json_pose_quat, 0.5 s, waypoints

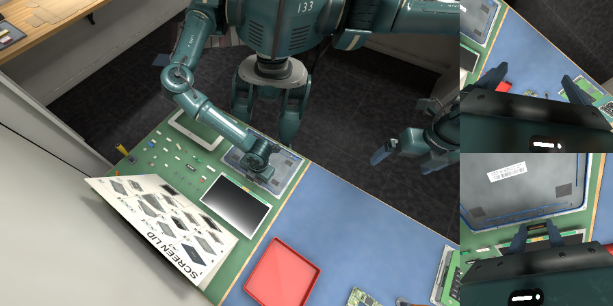R 456 13 52, -1 0 -100, 40 91 0, 39. L 437 368 292, 0 0 -100, 0 100 0, 110. Base. Camera 755 20 802, -45 -15 -88, -23 97 -4
{"right": {"position": [0.456, 0.013, 0.052], "rotation": [0.003, -0.207, -0.978, 0.000], "gripper": 0.039}, "left": {"position": [0.437, 0.368, 0.292], "rotation": [0.000, 0.000, -1.000, 0.000], "gripper": 0.110}, "base": [0.000, 0.000, 0.000]}

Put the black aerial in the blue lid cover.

{"right": {"position": [0.463, 0.075, 0.029], "rotation": [0.001, -0.207, -0.978, -0.003], "gripper": 0.029}, "left": {"position": [0.437, 0.368, 0.293]}}
